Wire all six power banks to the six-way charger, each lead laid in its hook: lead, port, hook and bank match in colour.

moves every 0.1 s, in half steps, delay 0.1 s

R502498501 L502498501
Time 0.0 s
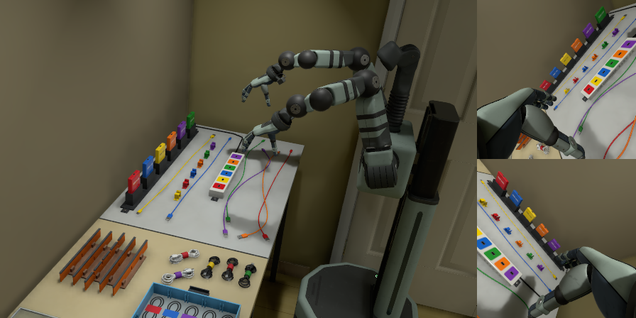C527 R535665701499600500404499527081t513490603i518589604m503590605r489590602e629618711 L535670608499600500596501474080t513510603i518411604m503411605r489410602e616615631

Rm500499500
Ri498500500m500484499r500491501
Ri496500500m500463488r500464495
Ri496500500m501453468r502447473
Ri497500500m502465463r502457456
Rr502481464
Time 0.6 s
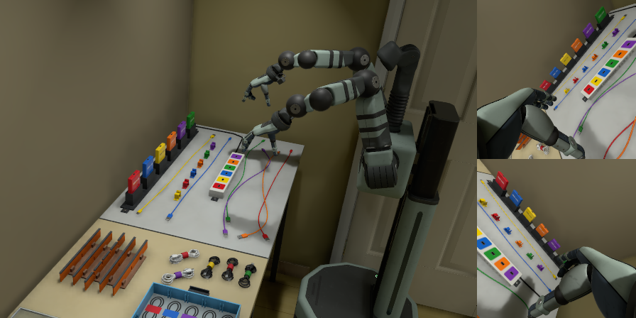C527 R535665701500600500404500527065t513490603i514589604m504545584r490543587e629618711 L535670608499600500596501474080t513510603i518411604m503411605r489410602e615615631

Rr501496481
Rm500499494
Rm500500496r500500495
Lm500501500
Li498500500m500516499r500509501
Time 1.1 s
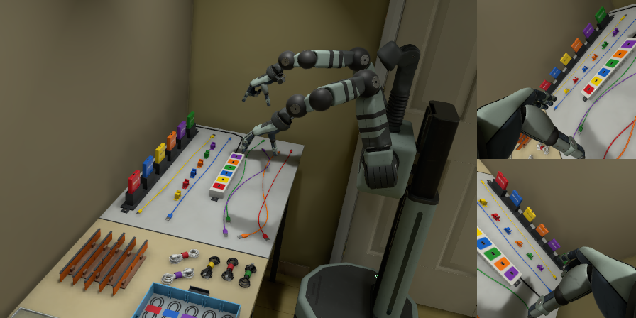C527 R535665701500600500404500527061t513489603i513589604m505536563r492533557e629618711 L535670608499600500596501474080t513510603i518411604m503411605r489410602e615615631

Li497500500m500537488r500536496
Li496500500m501547468r502554473
Li497500500m502535463r502544457
Lr502520462
hold
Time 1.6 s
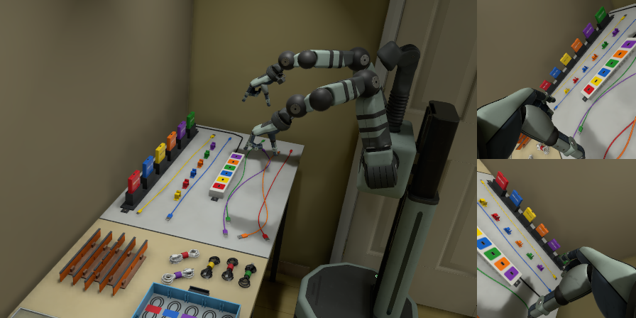C527 R535665701500600500404500527061t513489603i513589604m505537563r491534555e629618711 L535670608499600500596501474061t513510603i514411604m505462572r491466570e615615631

Lm500501494r500501494
Lm500500496r500499496
Re491506509
Re482512520
Re475518526
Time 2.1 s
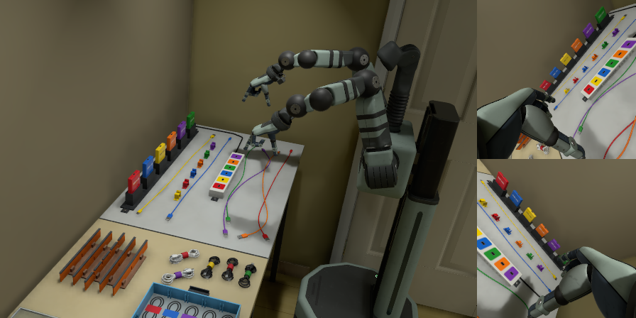C527 R535664701499600500404499527061t513489603i513589604m505537563r491534555e628618712 L535670608499600500596501474061t513511603i513411604m505464563r491466556e615615631

Re472520524
R503498499e470524524
R503498499e469526519
Re470526517
Re470526517
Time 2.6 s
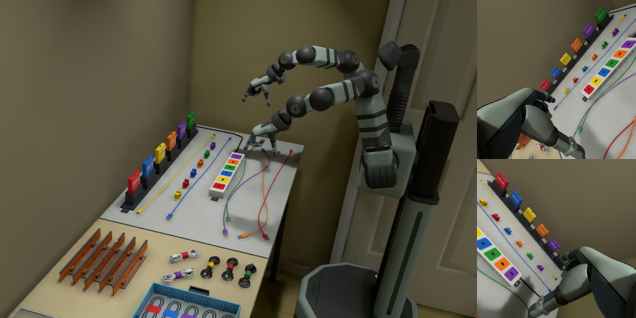C527 R535665701500600500404500527061t513489603i513589604m505537563r491534555e621623718 L535670608499600500596501474061t513511603i513411604m505464563r491466556e615615631

R502498501499500502500e469528515
Re467532514
R503502503
hold
hold
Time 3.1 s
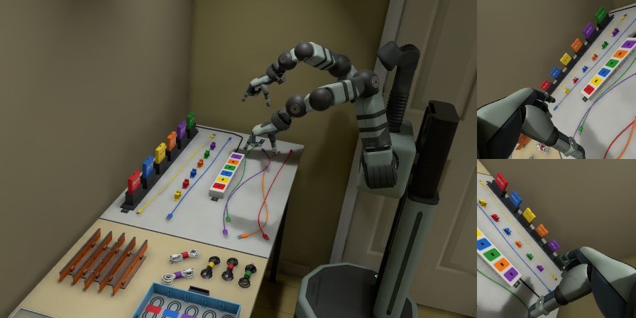C527 R535665701499600500404499527061t513489603i513589604m505537563r491534555e615629722 L535670608499600500596500474061t513511603i513411604m505464563r491466556e616615631

hold
hold
Le503496493
Le516488479
Le525484469
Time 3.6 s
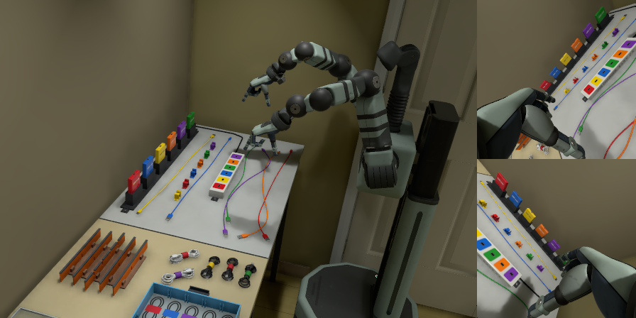C527 R535665701499600500404499527061t513489603i513589604m505537563r491534555e615629722 L535670608499600500596501474061t513511603i513411604m505464563r491466556e616615630

Le524484465
L504500502e521486468
Le512492479
hold
L502498501
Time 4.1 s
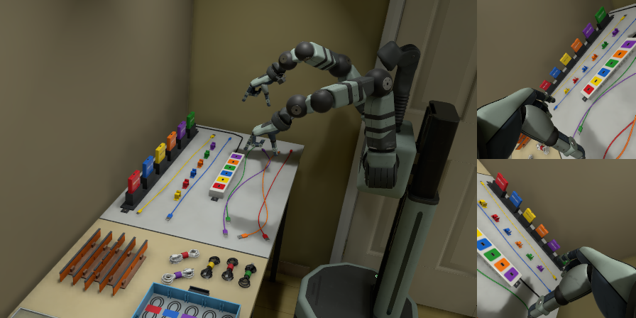C527 R535665701499600500404499527061t513489603i513589604m505537563r491534555e615629722 L535670608499600500596501474061t513511603i513411604m505464563r491466556e622611622

hold
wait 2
R503494499 L502494501
R503484499e495488496 L502484501e496486500
R504474502e496476500 L504474502e496472500
R504464502e496466500 L504464500e496464500
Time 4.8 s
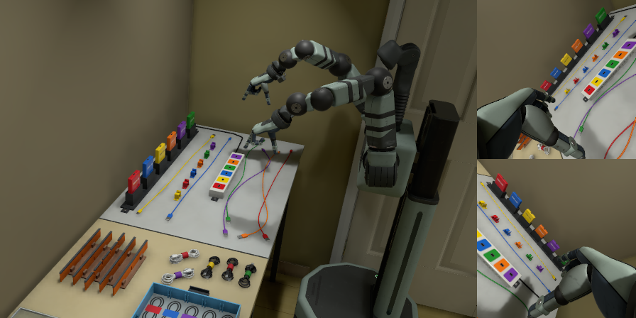C527 R535662700499600500404499527061t513489603i513589604m505537563r491534555e615628722 L535668608499600500596501474061t513511603i513411604m505464563r491466556e623610622

R504458502e498462495 L504456502e496462498
R502448501e499458488 L502448501e499460497
R502450501e498460490 L502450501e497460497
R503458499e498462495 L503458499e496460498
R503460499e497462497 L502460501e496462500
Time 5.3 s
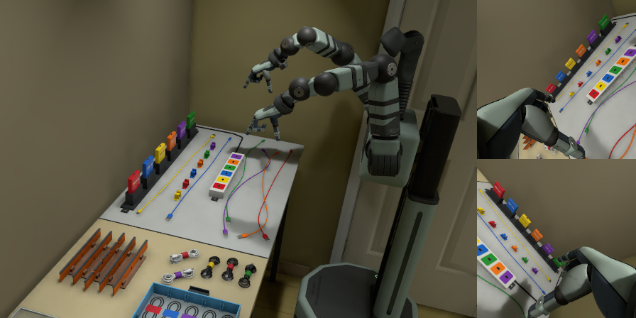C527 R535650701499600500404499527061t513489603i513589604m505537563r491534555e615617721 L535655608499600500596501474061t513511603i513411604m505464563r491466556e623599622

R504462502e496464498 L502462501e496462500
R504460502500500500500e496464498 L504460502e496462500
R504462502e496462498 L504460502e496460500
R503460499e497460497 L502458501e496460500
R502460501e498462499 L502460501e496460500
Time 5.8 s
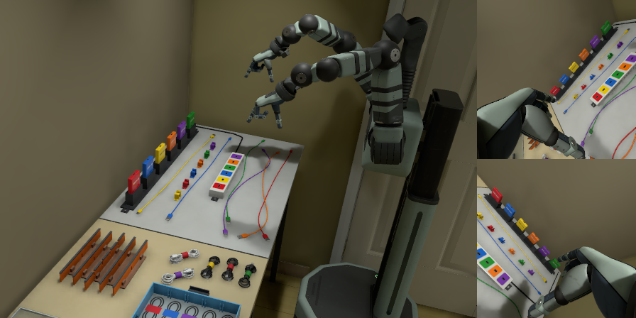C527 R535639701499600500404499527061t513489603i513589604m505537563r491534555e615606721 L535645608499600500596501474061t513511603i513411604m505464563r491466556e623589622

R504458502e496462498 L504460500e496460498
R504460502e498462499 L504460500e496460500
R504460502e498462499 L502458501e496460500
R504458502e497462497 L502458501e496460500
R502458501e497462497 L504458502e496460498
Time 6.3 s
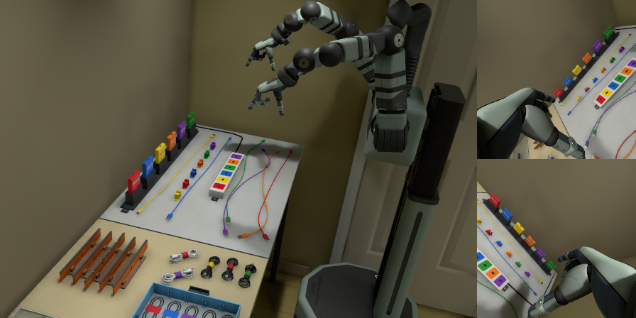C527 R535628701499600500404499527061t513489603i513589604m505537563r491534555e615595721 L535634608499600500596501474061t513511603i513411604m505464563r491466556e623577622

R503460499e497462497 L504458502e496460500
R504458500e497462497 L502458501e496460500
R504458502e498462499 L502458501e496460500
R504460502e498462499 L504460502e496460498
R504462502e498462499 L504462500e496462500
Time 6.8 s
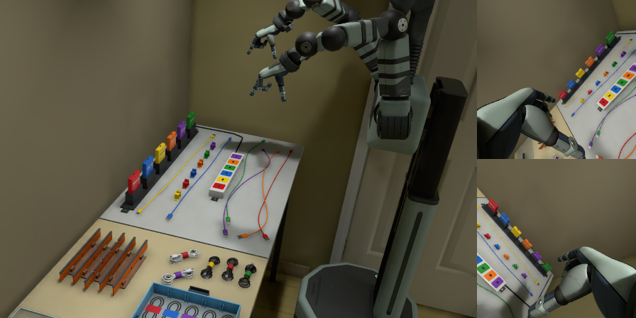C527 R535617701499600500404499527061t513489603i513589604m505537563r491534555e615584721 L535622608499600500596501474061t513511603i513411604m505464563r491466556e623566622

R502462501e496464498 L503462499e496462500
R503466499e497464503 L502466501e493462501
R504476500e495470506 L504476502e492466503
R504488502e496484505 L504486502e495480502
hold
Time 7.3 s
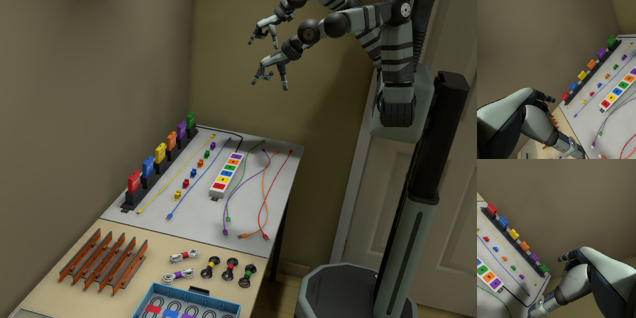C527 R535609700499600500404499527061t513489603i513589604m505537563r491534555e615573722 L535614608499600500596501474061t513511603i513411604m505464563r491466556e623556622

hold
hold
hold
hold
B505501502
B513503505
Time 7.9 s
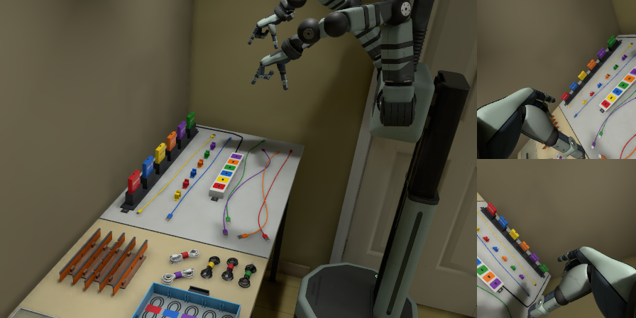C527 R535609701499600500404499527061t513489603i513589604m505537563r491534555e615573722 L535614608499600500596501474061t513511603i513411604m505464563r491466556e623555622

B523505508
B532506511
B540508513
B545509515
B548510517
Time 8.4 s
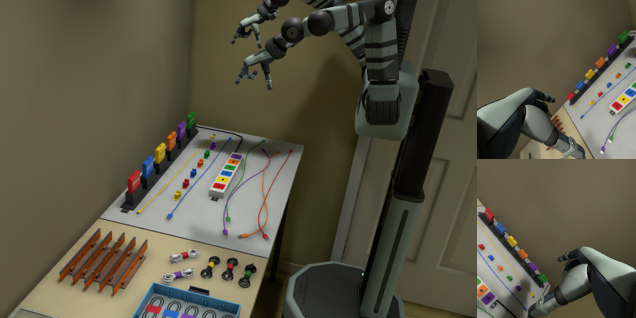C527 R517609697499600500403499523061t513489603i513589604m505537563r491534555e598573721 L520614604499600500597501477061t513511603i513411604m505464563r491466556e609555621

B549510517
B548510517
B545509516
B539508514
B533507511
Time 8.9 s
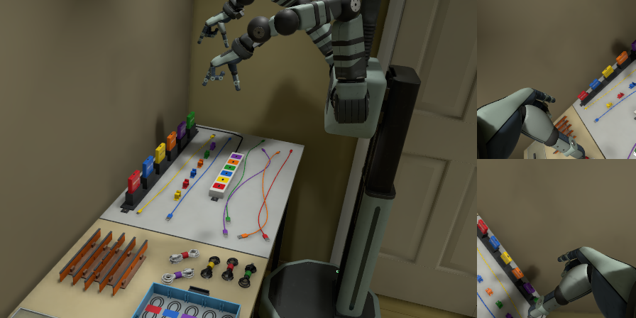C527 R487609688499600500401499517061t513489603i513589604m505537563r491534555e568573718 L497614596499600500599501484061t513511603i513411604m505464563r491466556e585555619

B524505508
B515503505
hold
hold
hold
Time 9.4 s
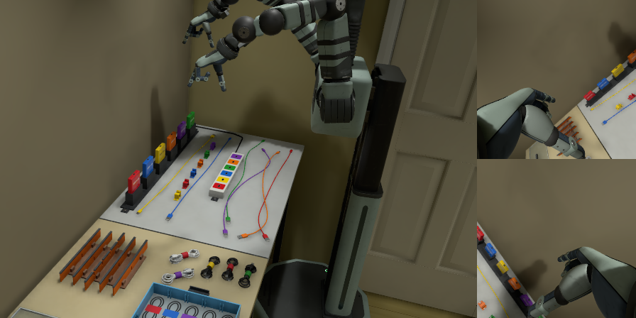C527 R477609684499600500401499514061t513489603i513589604m505537563r491534555e555572716 L489614592499600500599501486061t513511603i513411604m505464563r491466556e575555617

hold
hold
hold
R500500500
hold
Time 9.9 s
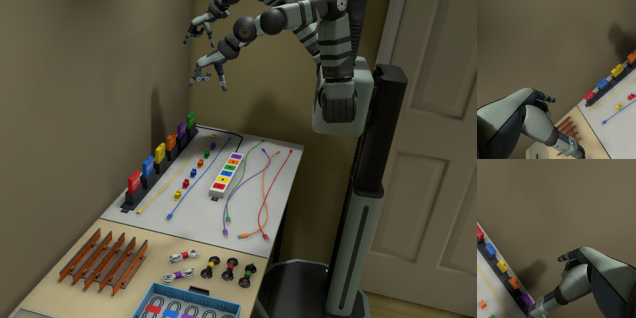C527 R477609684500600500401500515061t513489603i513589604m505537563r491534555e555573715 L489614593499600500599500486061t513511603i513411604m505464563r491466556e574555617

hold
hold
R509540491500506500500t500502501i500498501e499504508 L491538511508502497500t500498501i500502501
R513584482500514500500t500505501i500495501e497504512 L477580522517504497500t500495501i500505501
R514600478500516500500t500508500i500492500e497504503 L472596524521506496500t500492501i500508501
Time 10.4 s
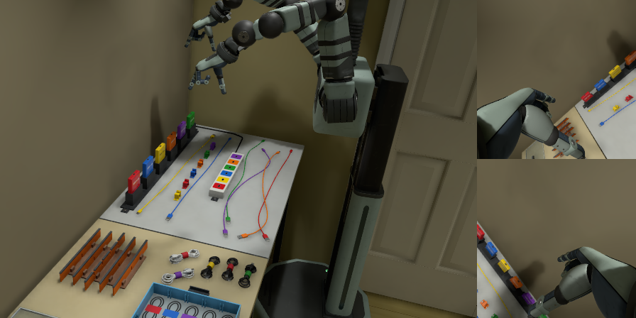C527 R479614683499600500402499518059t513490603i513588604m505537563r491534555e555573716 L488620595501600504599500485059t513510603i513412604m505464563r491466556e572555616

R517598477500516500500t500510496i500491495e498502490 L473592525521506496500t500489501i500509501
R521596477500516500500t500510494i500491490e495502478 L480590526520504496500t500490500i500508499
R521594479500516500500i500491487e484514473 L481588527520504496500t500493499
R520596480498514499500i500491491 L479590528521506496500t500495499
R518596480498514499500t496494494i501491495e471530467 L475592526521506498500t500493500i500503499
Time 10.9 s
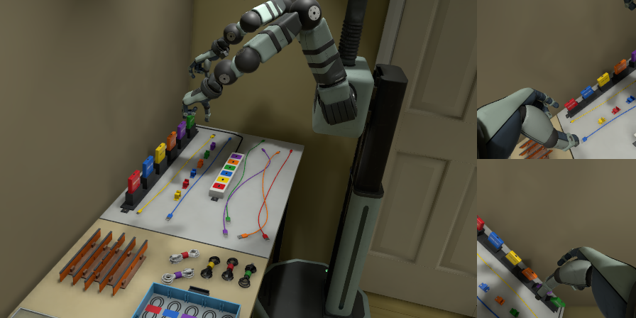C527 R483642676499600500405499532031t517510604i513571594m505537563r491534555e553574713 L481645602506597523598499480038t513496605i513427606m505464563r491466556e555561607

R516596479500516500500t499495490i501490498e474530455 L473592525519504497500t500490500i500507500
R516594479500516500500t499499488i501490500e470538454 L475590526520504496500t499490500i499510500
R518594480500514500500t500505491i501489500 L478590525520506496500t499491500i499511500
R516592483500514500500t500509494i500495500 L480584524519504497500t500501500i500502500
R515590487500512500500t501510497i501496500 L488552517512502499500t501491498i501510498m500500498r500500499
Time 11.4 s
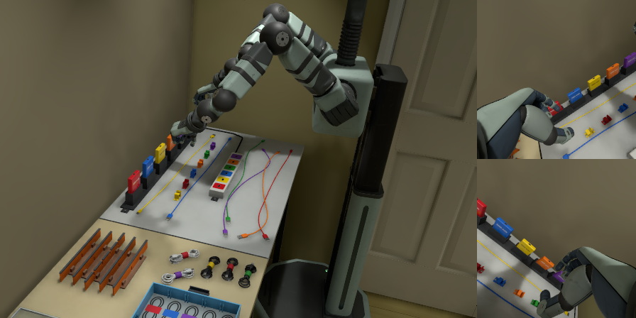C527 R487669670500600500411500545025t513509592i514556592m505536563r491534555e545584703 L473671609511591541597499474021t512484605i512438605m505464563r491466556e536577596

R511586490500508500500t501510499i500498500e469564475 Lt501500500i500502500m500500499
R511582494500504500500t501511500e471566482 Lt500497500i500504500
R509580500500504500500t501510500 Lt500496500i500503500
R504580500t500501499i501495498m500500499r500500499 Lt501481495i502518495m500500499r500500499
R503578499t500497500i500499500r501500500 Lt500499500i499500500m500500501r500500501
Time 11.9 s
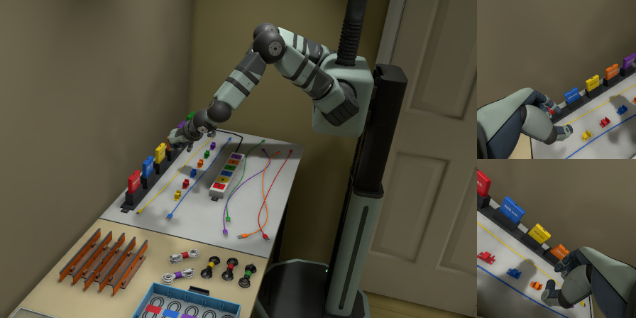C527 R489692668500600500414500551008t514524591i515553592m505536563r491534555e538600696 L472675611512589544596500474013t513479604i513444605m505464562r491466555e531583593

R503576499t500499500r500500501e484564491 Lt499503501i499495501
R502576501t500503500r500500501e484574502 Lt499508502
R503574503t500504500m500500501e489570500
R503564503t500506498i501494498m500500499r500500499e495560498
R502540501t500502500i500501500m500500501e498544505
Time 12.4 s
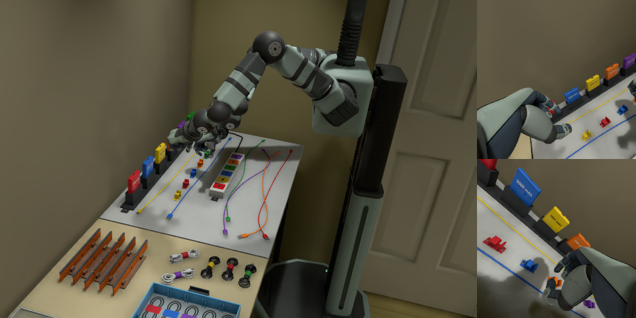C527 R489714668500600501414500550007t514525590i515552592m505536562r492534556e534617693 L472675611512589544596500474013t512479604i513443605m505464563r491466556e532583593

R502518501e498528505
Rm500500501
Rr500500501
R504500502
hold
hold
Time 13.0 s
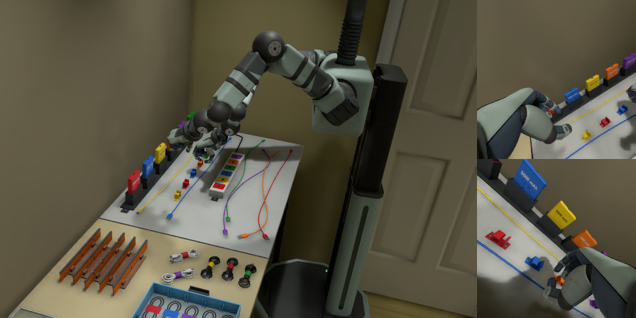C527 R489718668500600501414500551006t514526590i515553591m505536563r492534556e533624694 L472675611512589544596500474013t512479604i513442605m505464563r491466556e531583593

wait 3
R504496502 L505496504
hold
hold
R503498503
hold
R504502502
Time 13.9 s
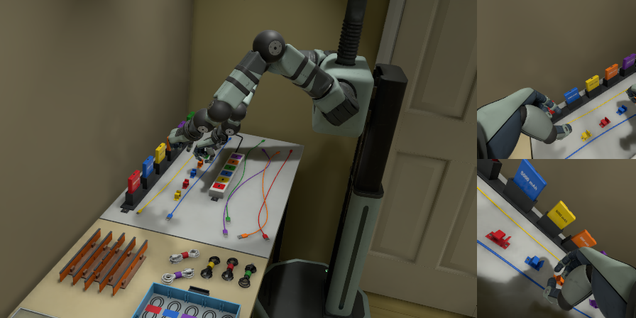C527 R489718668500600501414500550006t514526590i515553591m505536563r492534556e533623694 L472675611512589544596500474013t512479604i513442605m505464563r491466556e531583593

R504516502
R502532501
R499540502e500544504
R501542503497498501500e500546511
R503538503e502536501
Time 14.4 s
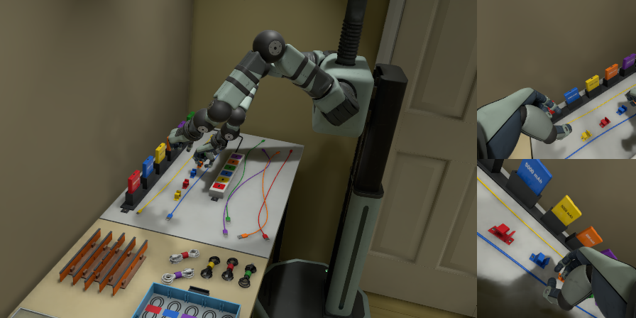C527 R489724668500600501414500550006t514526590i515553591m505536563r492534556e533629694 L472675611512589544596500474013t512479604i513442605m505464563r491466556e531583593

R503532503e504530491
R502524501e504524495
R503516499
R504508502
hold
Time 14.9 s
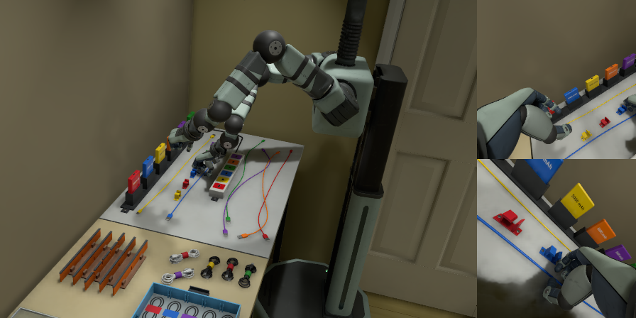C527 R489732668500600500413500550006t514526590i515553591m505536563r492534556e534636694 L472675611512589544596500474013t512479604i513442605m505464563r491466556e532583593

hold
Rt500503500i500498501
Rt500504500i500496501
Rt500504500
Ri500496501
R506504501501500498500t500502501i500496501 L504498502
